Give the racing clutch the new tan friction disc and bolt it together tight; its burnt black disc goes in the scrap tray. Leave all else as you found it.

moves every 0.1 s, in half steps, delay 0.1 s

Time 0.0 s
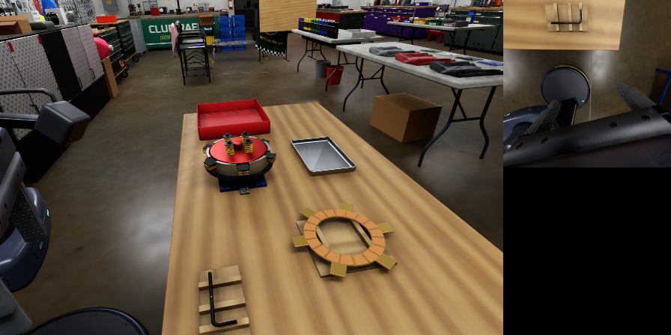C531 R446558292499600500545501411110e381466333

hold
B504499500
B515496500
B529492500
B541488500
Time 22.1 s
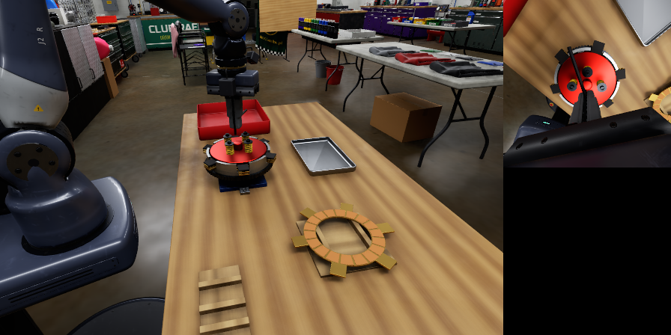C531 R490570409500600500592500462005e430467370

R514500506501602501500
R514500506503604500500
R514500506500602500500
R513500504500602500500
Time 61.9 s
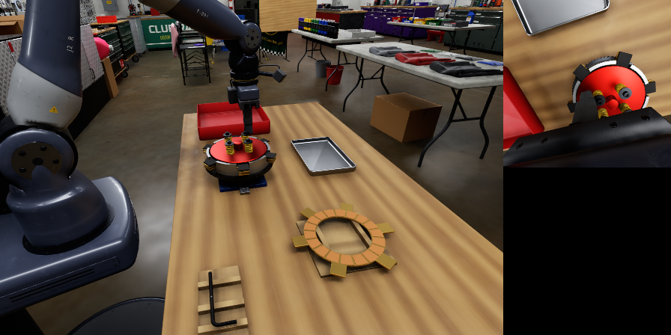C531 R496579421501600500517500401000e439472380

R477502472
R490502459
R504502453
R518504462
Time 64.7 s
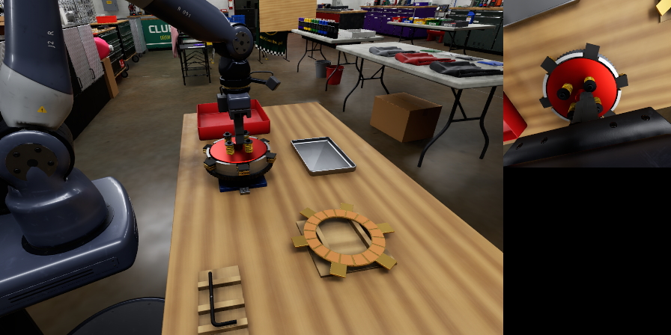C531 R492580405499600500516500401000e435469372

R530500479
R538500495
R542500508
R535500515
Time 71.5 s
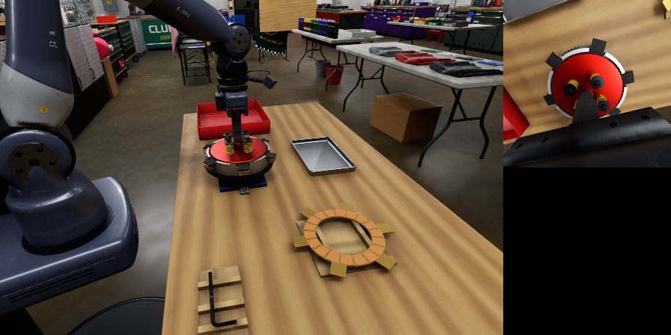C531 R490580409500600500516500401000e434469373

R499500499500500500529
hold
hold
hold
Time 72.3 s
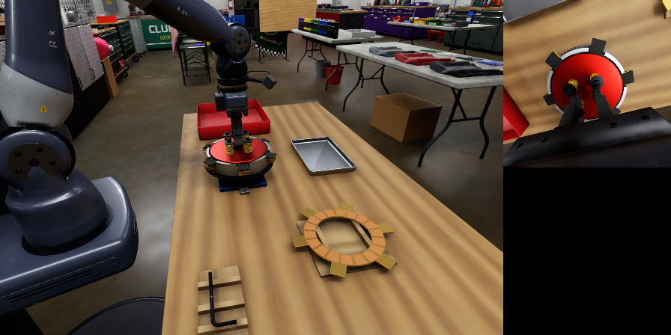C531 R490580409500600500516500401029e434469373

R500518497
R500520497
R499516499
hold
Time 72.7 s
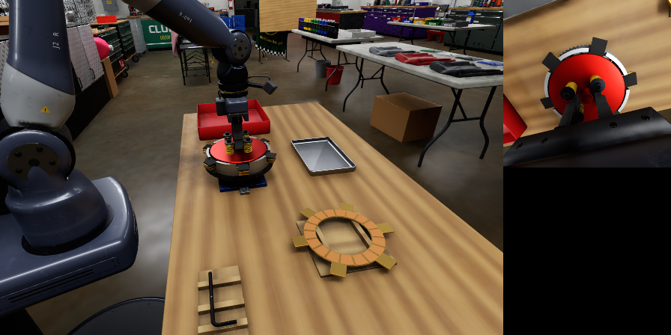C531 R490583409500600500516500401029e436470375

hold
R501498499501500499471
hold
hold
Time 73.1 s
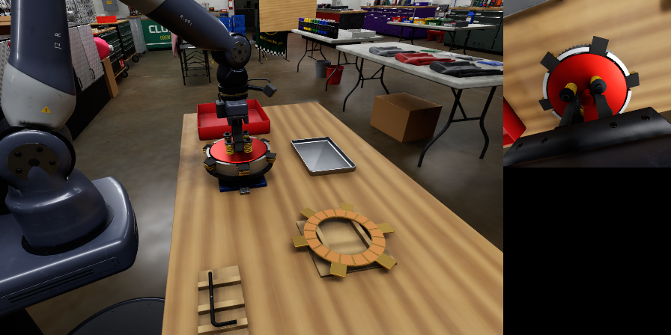C531 R490584409500600500516500401024e436470375

hold
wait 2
R496496499
R493496496
R497496494
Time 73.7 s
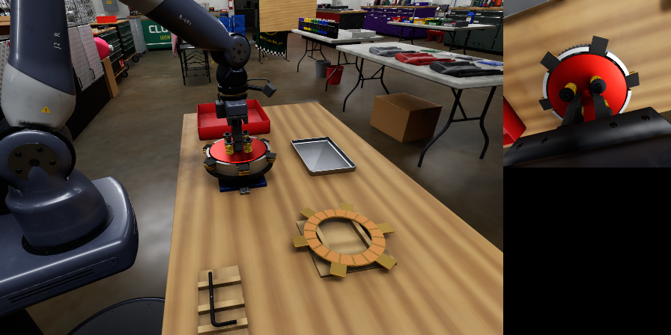C531 R490584409500600500516500401023e436470375

R500496494
R503496497
R504496499
R504496501
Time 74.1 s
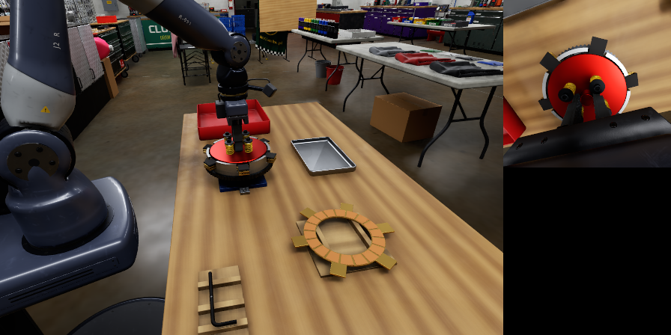C531 R490584409500600500516500401023e436470374

R503496503
R499496504500500500500
R496498504
R496498501
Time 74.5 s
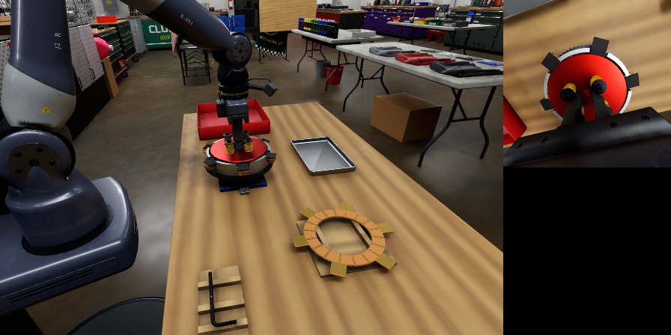C531 R490584410500600500516500401023e437470375

R494498500
R494496497
R494496494
R499494496
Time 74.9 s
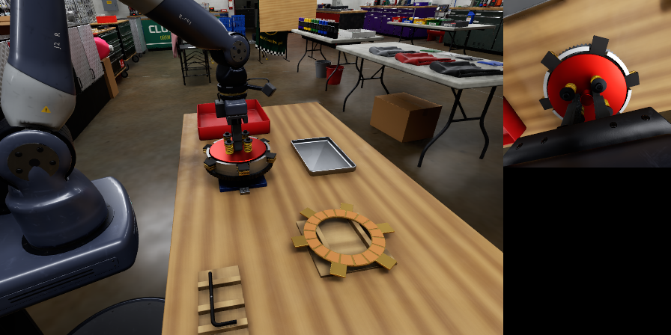C531 R490584409500600500516500401023e436470375

R501494499
R501490499
R501490499
R499492499
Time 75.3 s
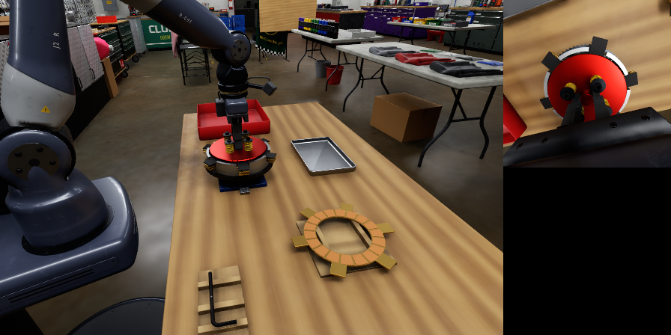C531 R490583409500600500516500401023e436470374

hold
R499494499
hold
hold
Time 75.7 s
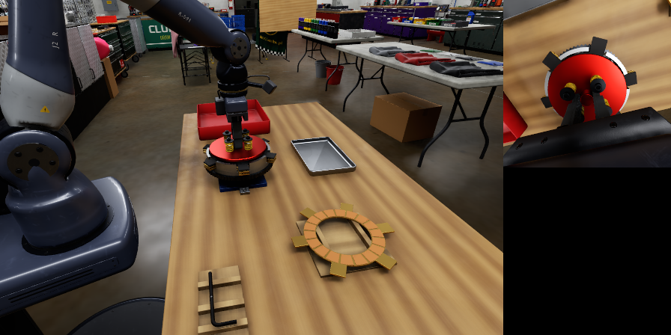C531 R490582409500600500516500401023e435470374

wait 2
R500494497
R500482497
R500470500
R500464500
R499460496
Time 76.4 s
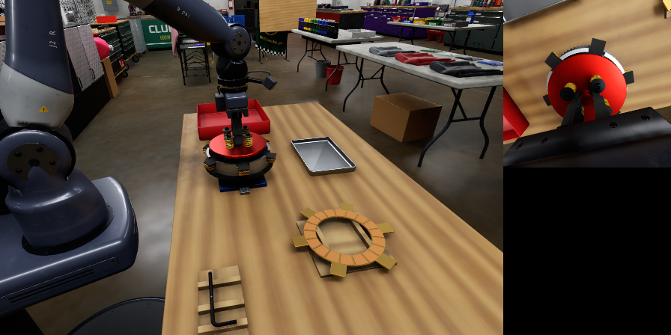C531 R490579409500600500516500401023e434469373

R498456479
R500458458
R499474426
R501490402
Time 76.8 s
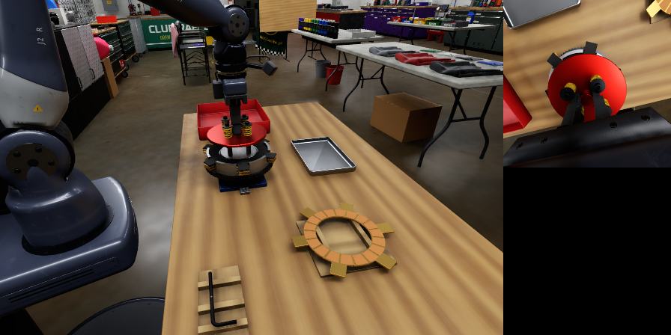C531 R490571405500600500516500401023e429467369

R499496393
R499498390
R499502390
R501508391
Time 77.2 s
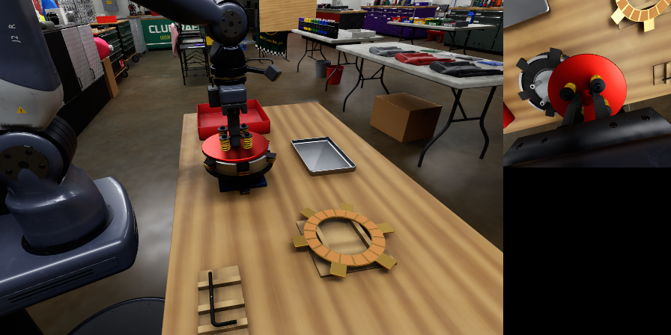C531 R490570383500600501516501401023e423465361

R501532402
R501558419
R501580448
R500596472
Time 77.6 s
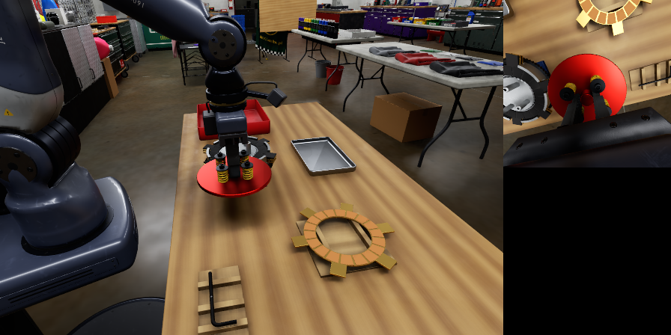C531 R490577362500600501516501401023e425465357

R500598489
R500588497
R500562500
R497534500
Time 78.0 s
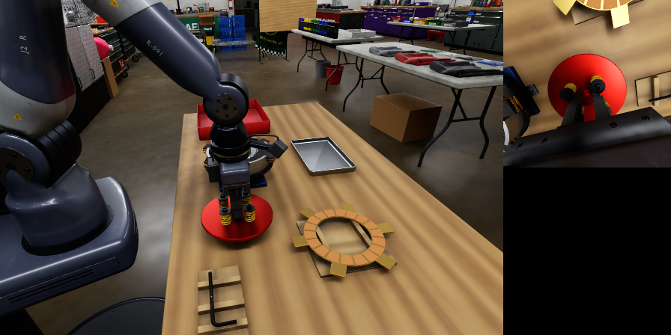C531 R491598359500600500516500401023e442470357

R497516500
R499510501
R500502500
hold
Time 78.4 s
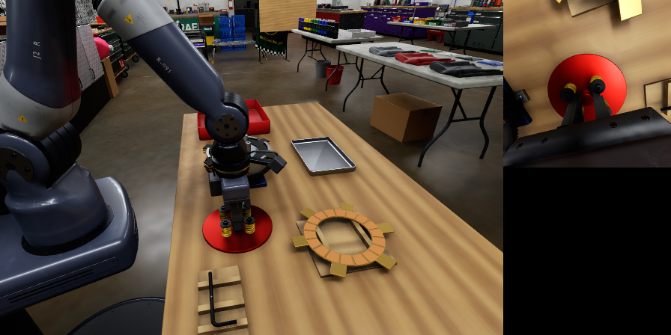C531 R490603359500600500516500401023e447472357

R500502500
hold
R500504500500500500510
R500502500500500500506
R500500500
hold
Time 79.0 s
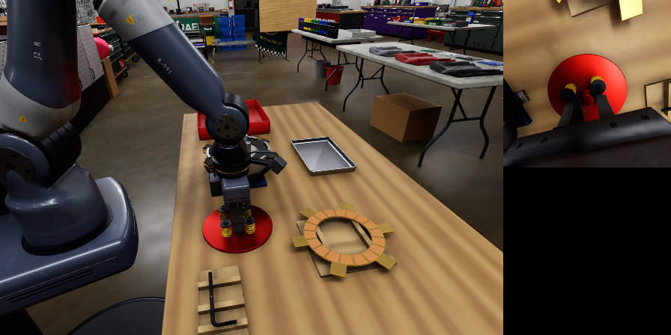C531 R490603359500600500516500401029e447472357

hold
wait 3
R500476500
R500450500
R499428501500506500500
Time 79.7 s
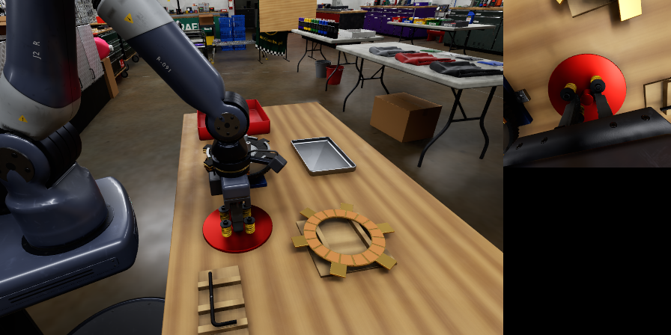C531 R490601359500600500516500401029e445471357

R500414503500512500500
R507412516500516500500
R516418532500520500500
R527438555500522500500
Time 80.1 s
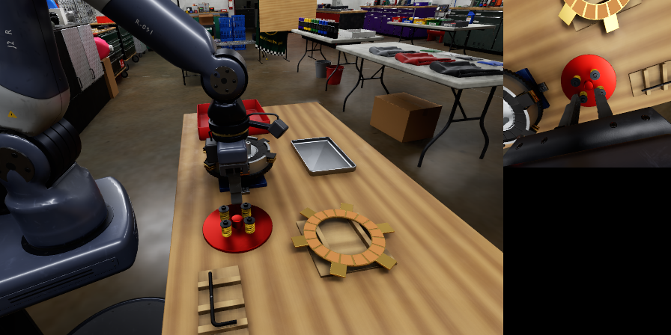C531 R491584360500600500509500400029e431466357

R537460570501522501500
R540480579501522501500
R543494582500522500500
R542498583500522500500
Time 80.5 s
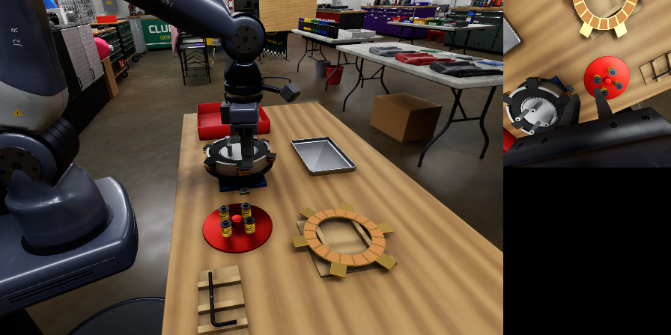C531 R498574375500600500492500400029e431466361

R542500583503522500500
R542504583503522500500
R540510576501520499506
R527524552501516499500
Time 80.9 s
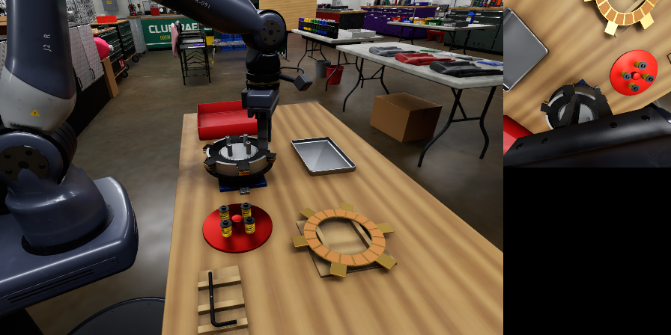C531 R508574393500600500475500403029e441471368

R512534525500512500500
R506528508500508500500
R501512501
R500502500
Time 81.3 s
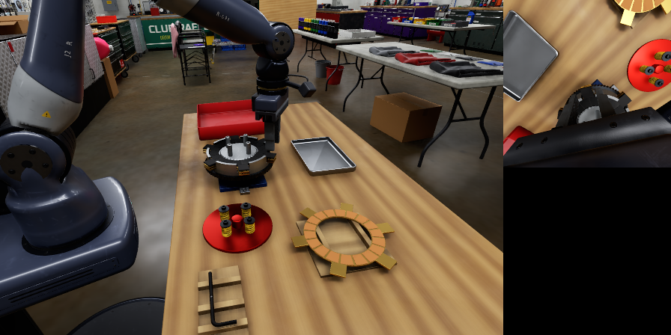C531 R512580401500600499465499406035e448475373

hold
hold
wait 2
R499514499
R499528499
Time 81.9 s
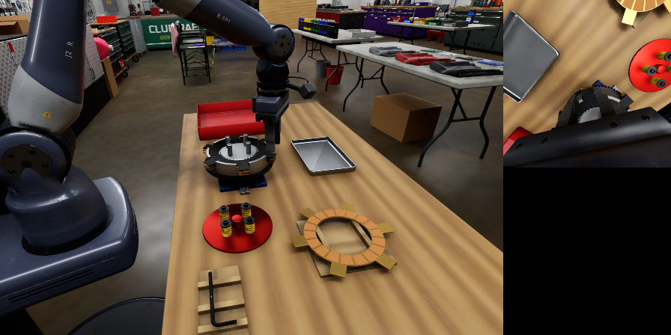C531 R512581401500600500465500406035e448475374

R499532499
R499526499
R499514499
hold
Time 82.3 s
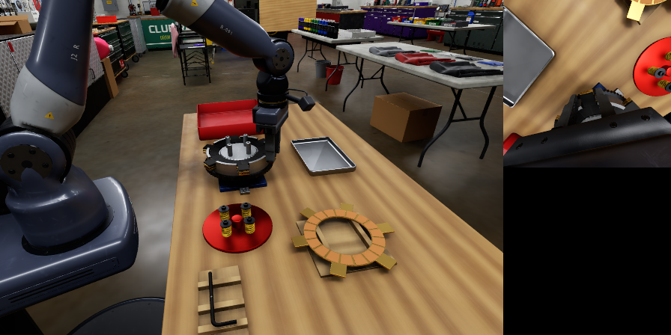C531 R512587401500600500465500406035e451477375

hold
R499498499500502500465
hold
hold
hold
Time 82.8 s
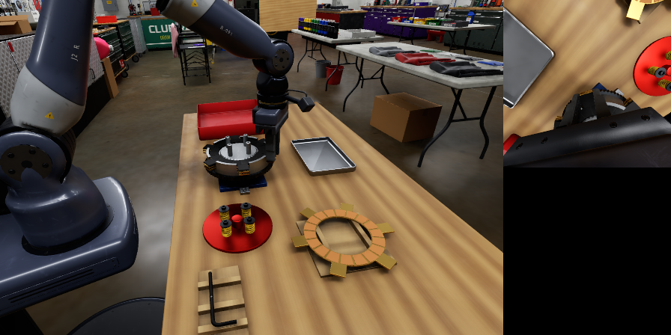C531 R512587401500600500465499406025e451477375

hold
hold
R499478499
R499456499
R499438501
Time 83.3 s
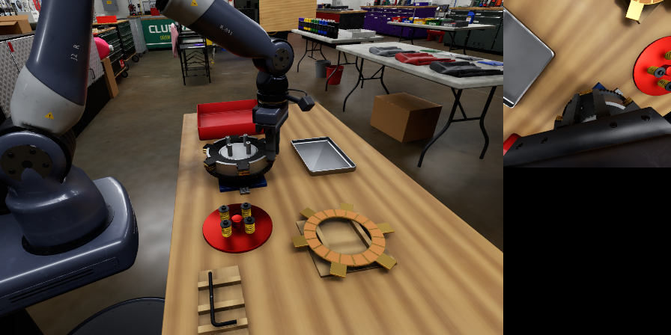C531 R512586401500600499465499407024e450476375

R496432510501504501500
R489448537501508501500
R485472567500510500500
R482488586500514500500
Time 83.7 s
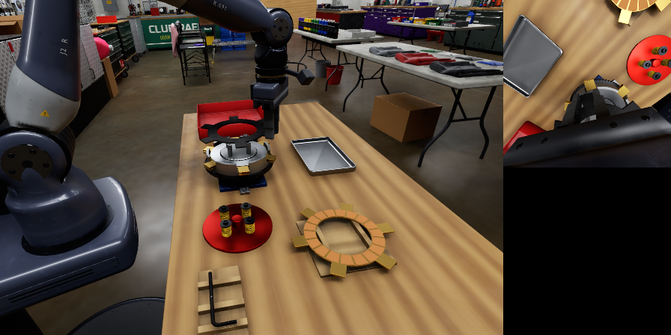C531 R511573405500600500462500408024e444473373

R479496592501514501500
R479498592501514501500
R481500591501514501500
R479500592503514500500
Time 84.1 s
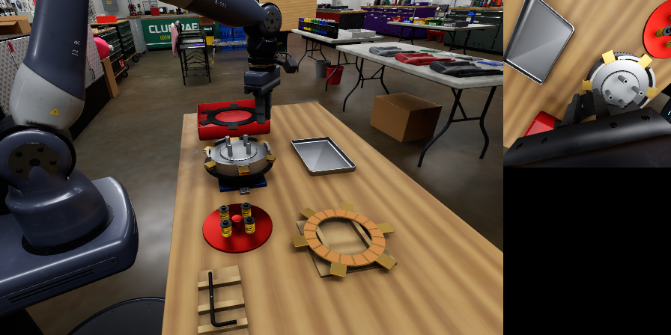C531 R507572424500600499452499412024e445475382

R479498592503514500500
R478498594500514500500
R478498594500512500500
R478498591503512500500
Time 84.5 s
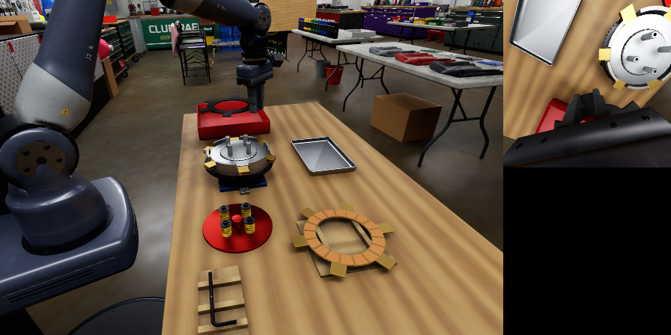C531 R503572445500600499443499418024e446480392

R478498588503514500500
R478502591501514501500
R479510589501514501500
R481534577501514501500
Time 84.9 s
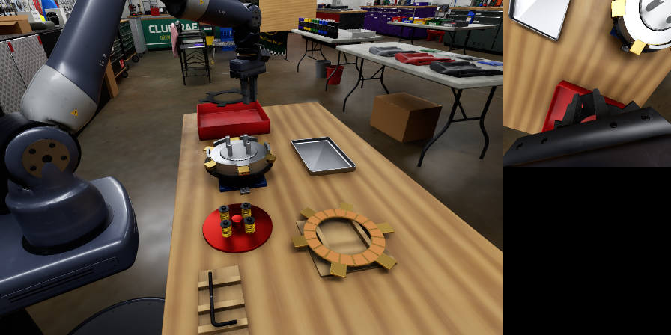C531 R498572466500600499435500424024e446488404

R482556558501512501500
R486562534503510500500
R492552511501508499500
R496530499
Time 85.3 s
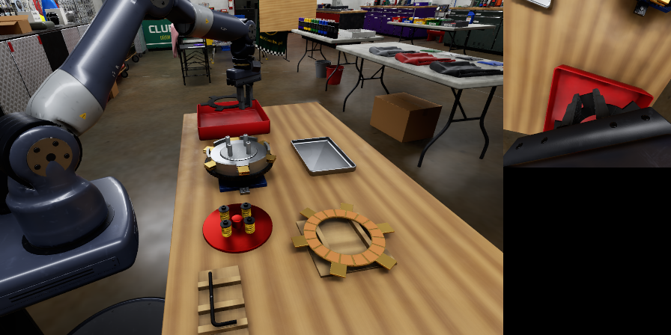C531 R494583480500600499427500431024e448497414

R497516497
hold
R500498497501500501500
hold
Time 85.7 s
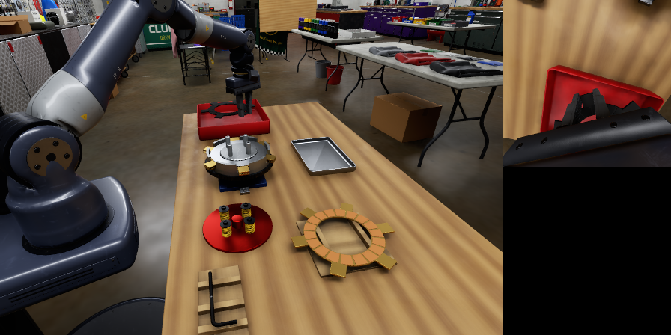C531 R493588480500600499426500432024e448499415

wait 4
R500496497
hold
hold
R497504514
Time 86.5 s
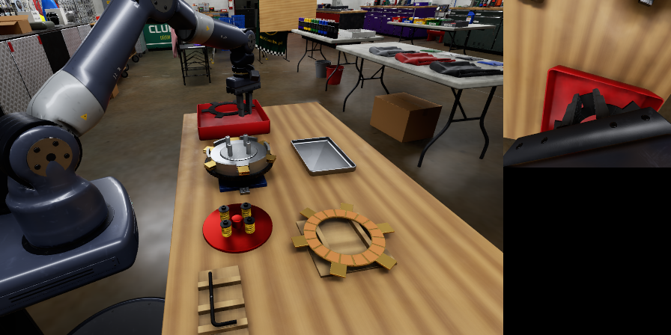C531 R494588480500600500426500433024e448499415

R496518530
R496540524
R499554507
R499550499
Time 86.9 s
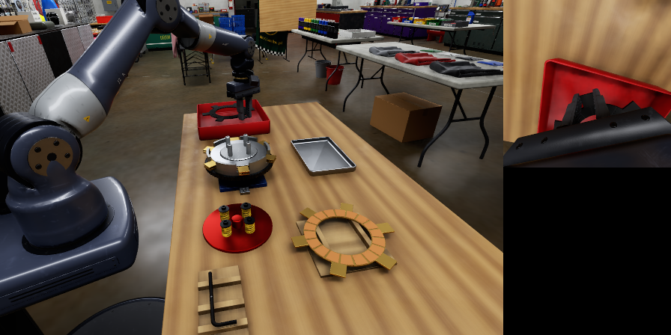C531 R493594485500600499426499433024e449504419

R499540499
R499526499
R499518499500500500510
R500510497500500500509
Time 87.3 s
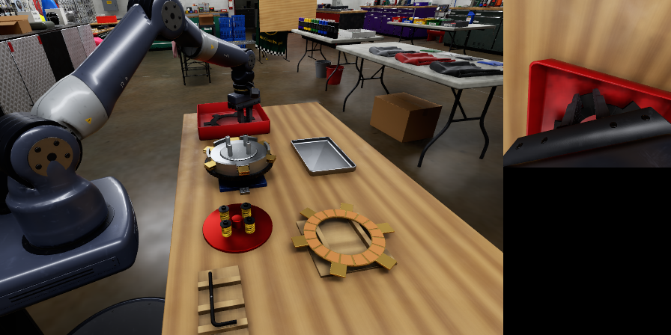C531 R493603485500600500426500433024e450508421

hold
hold
hold
hold
R497470497
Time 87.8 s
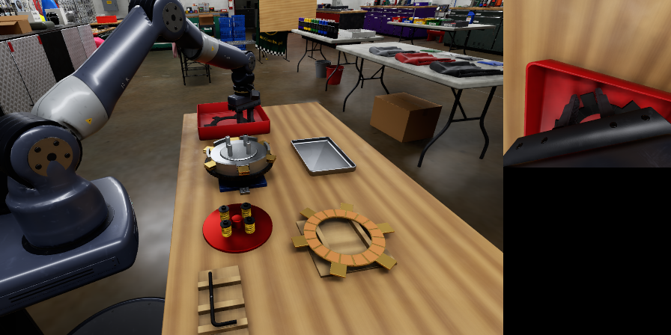C531 R493604485500600499426500433033e451509421

R497440497
R500414497501492499500
R504404490500482500500
R512402470500472500500
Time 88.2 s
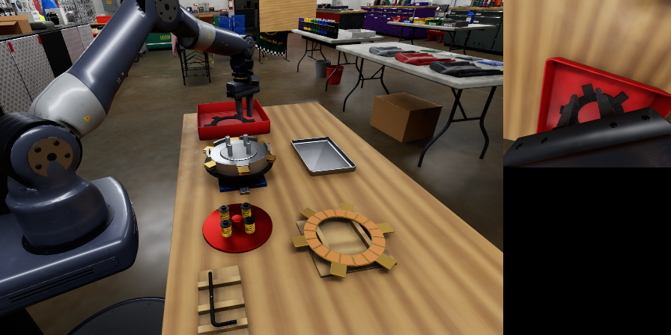C531 R493590484500600500429500429033e449504419

R521416450500462500500
R532442428500458500500
R542468412500458500500
R546486402500460500500
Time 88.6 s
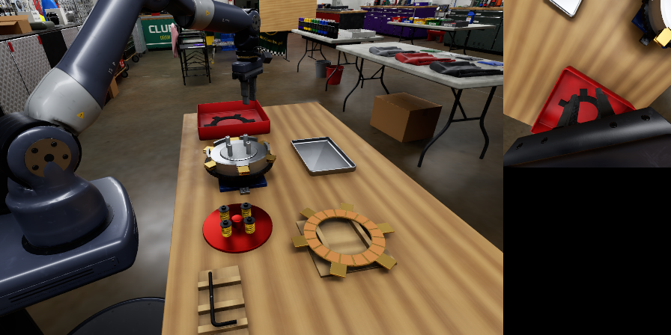C531 R499575472500600500452500412033e448494410

R545496403500460500500
R544498401499458499500
R543498402499458499500
R544500401499458499500
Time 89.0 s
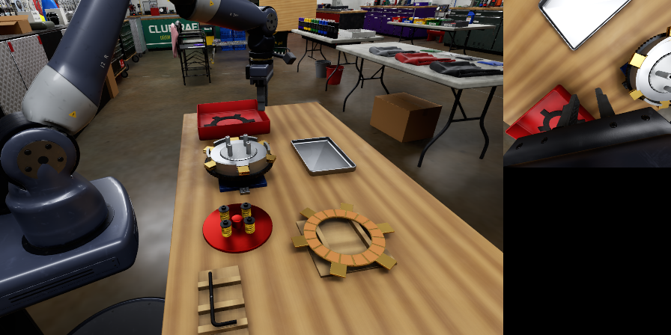C531 R509574451500600500481500402033e451487398

R546500402500458500500
R545498403500460500500
R543498405499460499500
R544498401499458499500
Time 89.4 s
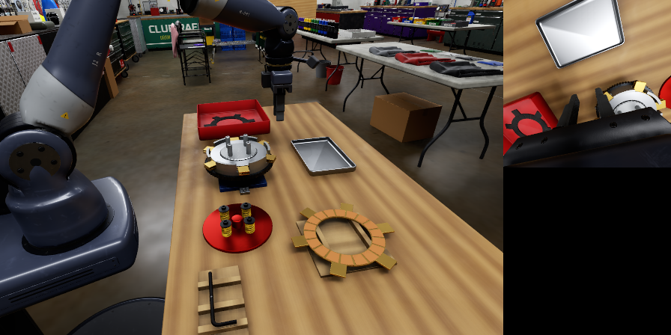C531 R519574430500600501512501401033e454483388

R545498403499458499500
R546498402499458499500
R545498403497458500500
R543500402497458500500
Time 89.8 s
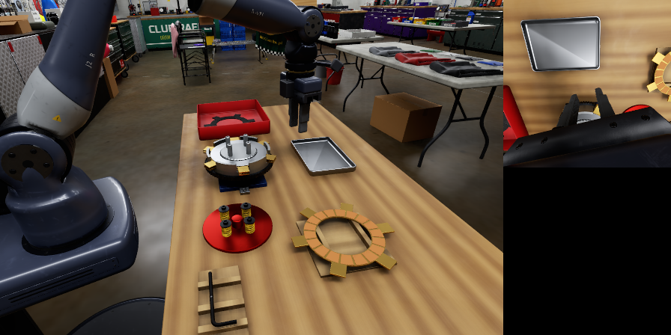C531 R530574409500600500543500410033e458482379

R543500402500460500500
R543498405500460500500
R545500403499458499500
R543510405499458499500
